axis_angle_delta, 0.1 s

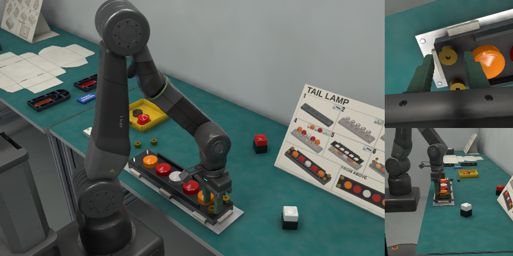R 308 -185 72, 0 0 -100, 19 98 0, 40. Base. Camera -335 -735 902, 60 58 -55, 69 -73 -2

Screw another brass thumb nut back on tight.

position: 1.0 3.1 1.9; rotation: 0.00 0.00 1.00 17.0
base: 0.0 0.0 0.0
